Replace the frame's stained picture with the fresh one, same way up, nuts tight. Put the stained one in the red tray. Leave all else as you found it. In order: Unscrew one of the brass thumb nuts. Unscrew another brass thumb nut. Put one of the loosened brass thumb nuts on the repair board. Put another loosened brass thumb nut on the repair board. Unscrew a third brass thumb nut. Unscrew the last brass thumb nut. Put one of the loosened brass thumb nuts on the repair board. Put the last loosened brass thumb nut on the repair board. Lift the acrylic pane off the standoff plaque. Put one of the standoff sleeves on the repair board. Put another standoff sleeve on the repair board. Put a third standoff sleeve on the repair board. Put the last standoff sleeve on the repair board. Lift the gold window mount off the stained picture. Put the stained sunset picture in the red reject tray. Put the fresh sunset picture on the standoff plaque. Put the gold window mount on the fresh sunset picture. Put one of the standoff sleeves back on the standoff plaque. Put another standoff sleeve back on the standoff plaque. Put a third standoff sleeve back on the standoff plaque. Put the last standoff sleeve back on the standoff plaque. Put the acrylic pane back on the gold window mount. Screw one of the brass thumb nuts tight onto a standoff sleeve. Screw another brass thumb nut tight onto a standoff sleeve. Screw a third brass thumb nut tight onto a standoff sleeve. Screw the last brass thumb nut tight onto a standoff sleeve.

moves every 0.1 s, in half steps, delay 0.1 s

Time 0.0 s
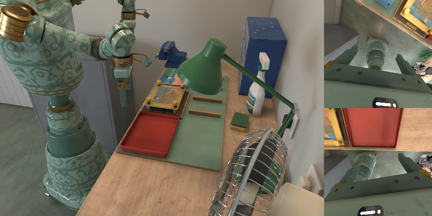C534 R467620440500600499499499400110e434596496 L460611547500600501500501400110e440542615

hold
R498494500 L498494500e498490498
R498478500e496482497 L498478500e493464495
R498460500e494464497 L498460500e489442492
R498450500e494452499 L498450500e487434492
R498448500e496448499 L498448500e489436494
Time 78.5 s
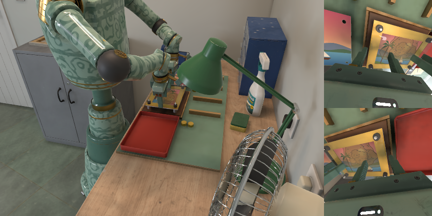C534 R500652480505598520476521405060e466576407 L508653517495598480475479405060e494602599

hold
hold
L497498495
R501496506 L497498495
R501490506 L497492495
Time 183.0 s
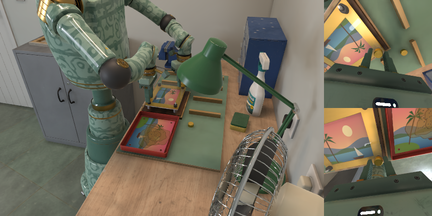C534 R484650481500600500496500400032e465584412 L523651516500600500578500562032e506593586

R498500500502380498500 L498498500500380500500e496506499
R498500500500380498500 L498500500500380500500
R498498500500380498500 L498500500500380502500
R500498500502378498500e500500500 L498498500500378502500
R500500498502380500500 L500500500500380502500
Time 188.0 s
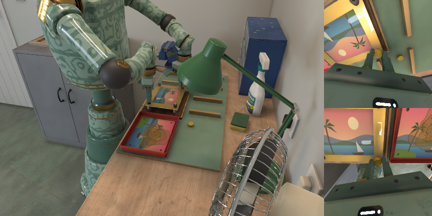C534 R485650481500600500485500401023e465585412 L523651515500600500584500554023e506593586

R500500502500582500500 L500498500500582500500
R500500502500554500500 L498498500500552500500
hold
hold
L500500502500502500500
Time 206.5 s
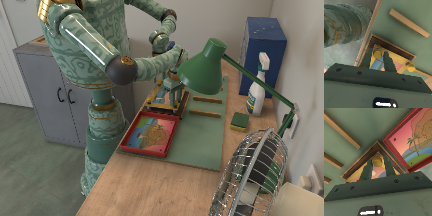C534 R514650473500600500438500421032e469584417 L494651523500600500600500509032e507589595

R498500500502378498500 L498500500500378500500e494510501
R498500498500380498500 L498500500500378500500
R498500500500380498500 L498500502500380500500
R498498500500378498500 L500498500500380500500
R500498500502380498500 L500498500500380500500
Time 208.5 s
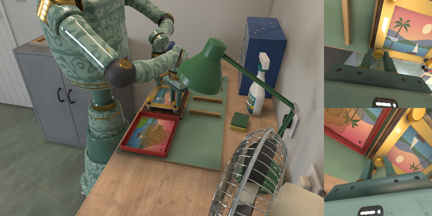C534 R514651473500600500438500579032e468587417 L494651523500600500484500401029e503594595

R500500498500568500500 L498500500500568500500
R500500498498614502500 L498500502500612500500
R499500496498624502500 L498500502500622500500
R499500496498624502500 L498500502500622498500
R499500496498624502500 L497500504500622498500
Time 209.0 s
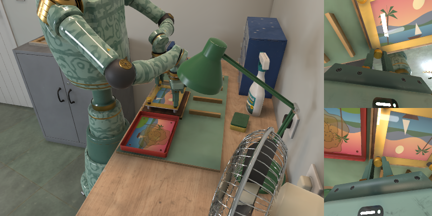C534 R514651473501600501502499600023e467587417 L494651523500600500425500434023e503594595

R499500496497622504500 L497500504500622498500e500498502
R499500496497622504500e500502502 L499500504500622498500
R499500496497624504500 L499500504500622498500
R499500496497624504500 L499500506500622498500
R497500495497624504500 L501500506501622496500
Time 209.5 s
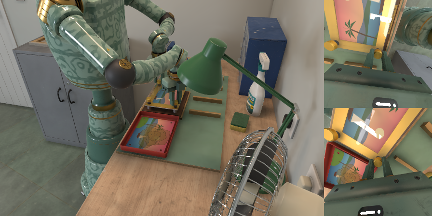C534 R514651474501600501591499542023e467587417 L494651523499600499408499538023e504593595

R497500495497624504500 L501500504501622496500
R497500495497622504500 L501500504501622496500e500498502
R498500498497622506500 L503500505501622496500
R498500498497624506500 L504500503498622498500
R498498498499624506500e502500502 L504500503498622498500
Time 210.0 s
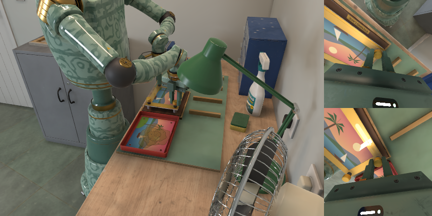C534 R514651474501600500578499437023e468586417 L494651523499600500494500600023e505591595

R498498498499624504500 L504500503498622498500
R498500498499624504500 L504500501498622498500
R498500500499624504500 L504500501498622498500
R498500500499624504500 L504500499498622498500e502500502
R498498500499622504500 L504500499498622498500
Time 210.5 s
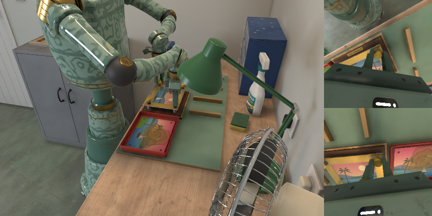C534 R514651473501600500475500403023e468585417 L494651524500600501587500549023e506589594

R500498500500620502500 L504500499498622498500
R500498500500620502500 L502500498498622498500
R500498498500612502500e500502502 L503500496498614498500
R500498498500572502500 L503500496498574500500
L500500498498528500500
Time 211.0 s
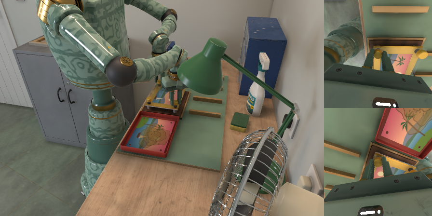C534 R514651473501600500404501473023e468585417 L494651523500600501585501448023e507588594

R500498500500504502500
hold
R500498500500492502510 L500500498498492500510
R500498500500450502500 L500500498498450500500
R498500500500406500500 L500500500500406500500e493508505
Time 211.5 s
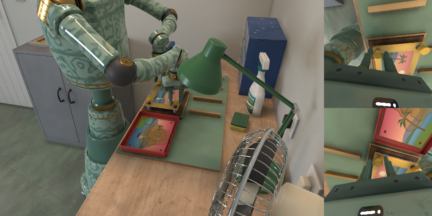C534 R514651473500600500404501471033e468585417 L494651523500600500586500449033e507588594

R498500500500384498500 L500498502500384500500
R498500500500380498500 L498498502500378500500
R498500502502380500500 L498500500500378500500
R498500502502378500500 L500500500500380500500e494510501
R498500500500378498500 L500500500500380500500
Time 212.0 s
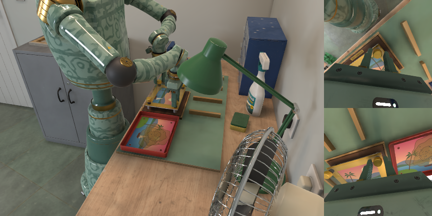C534 R514651473500600500490500400033e468586417 L494651523500600500580500561033e506590595

R498500498500380498500 L498500502500380500500
R498498500502378498500 L498498500500378500500
R498498500502380498500 L498498500500380502500
R500500500500380498500 L498500500500380502500e494508501
R500500500500380498500 L498500500500380500500
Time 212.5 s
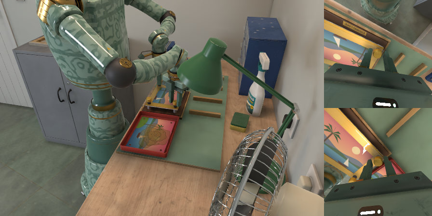C534 R514651473500600500585500448033e468586417 L494651523500600500480500598033e505591595

R500498500502380498500 L498500500500380500500
R498498498502380498500 L500498500500380502500
R498500498500378498500 L500498500500378502500e494508499
R500500500500378498500 L500500500502378500500
R500500500502380498500 L498500500500380500500
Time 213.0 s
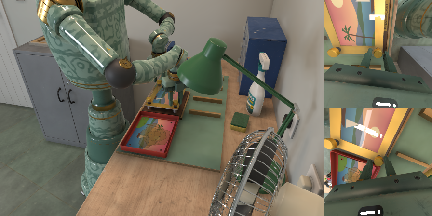C534 R513651473500600500584500554033e468587417 L494651523500600500403500525033e504593595

R500498500502380498500 L500500500500380502500
R500498500500380498500 L500500498500378502500e494506501
R502498500500380498500 L500500498500380502500
R500500500502378498500 L500498500500380500500
R500500500502380498500 L500498502500380500500
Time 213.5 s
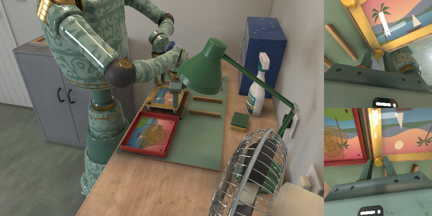C534 R514651473500600500499500600033e468587417 L494651523500600500427500432033e503594595

R500500500502380498500 L500500500500380500500e494508501
R500500500502394498480 L500500500500394502480
R500500500500478500500 L498500500500478502500
R498500500498568500500 L500498500500568500500
R500500498498614502500 L498500500500612498500
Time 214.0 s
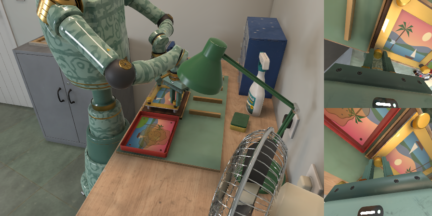C534 R514651473500600500440500580024e467587417 L494651523500600500482500402024e502595595

R500500498498622502500 L498498502500622498500
R501500496498622502500 L498498502500622498500e500498502
R499500496498624502500e496502499 L498500502500622498500
R499500496498624502500 L497500504500622498500
R499500496498624502500 L499500504502624498500
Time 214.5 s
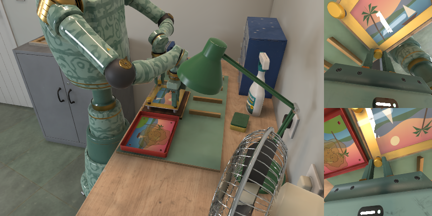C534 R514651473500600501545499589023e467587417 L494651523500600499404500473024e503594595

R499500496496622501500 L499500504502622498500
R499500496495624503500 L499498504500622498500
R497500495497624504500 L501498504501622496500e502498502
R496500497497624504500 L501500504501622496500
R496500497497624504500 L501500504501622496500
